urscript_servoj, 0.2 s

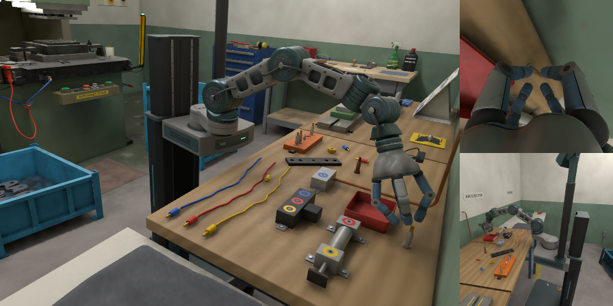R joints 21 -32 52 61 21 36 60, 847 -40 73, 51 -20 -84, 30 -87 39, 30, tips 0 -25 158, 24 0 157, 0 24 157, -24 0 157. Torso joints 577. Base. Camera 1023 -812 492, -66 65 -39, 68 73 5
servoj([0.3663, -0.5608, 0.9148, 1.0644, 0.3660, 0.6208, 1.0472])
rq_move(207)
set_thumb([0.000, -0.025, 0.158])
set_index([0.024, 0.000, 0.157])
set_middle([0.000, 0.024, 0.157])
set_ring([-0.024, 0.000, 0.157])
set_torso([0.577])
set_base([0.000, 0.000, 0.0000])

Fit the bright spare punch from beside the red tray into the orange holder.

servoj([0.3366, -0.5078, 0.9995, 0.9917, 0.3482, 0.6099, 1.0400])
set_thumb([0.000, -0.024, 0.158])
set_index([0.025, 0.000, 0.157])
set_middle([0.000, 0.025, 0.157])
set_ring([-0.025, 0.000, 0.157])
set_base([0.000, 0.000, 0.0004])
